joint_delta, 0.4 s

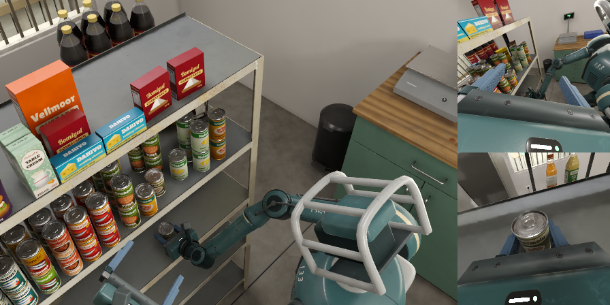R joints 78 -15 -130 52 -164 62 123, 647 81 829, 95 -1 -30, -1 -100 -1, 52. L joints 45 76 21 101 -38 85 -44, 306 331 1350, 38 -91 -17, -86 -28 -43, 110. Torso joints 367. Camera -104 544 2143, 47 -49 -73, -72 -69 0

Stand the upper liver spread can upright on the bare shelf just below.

R504504502511501504501488 L501501499500501500500500
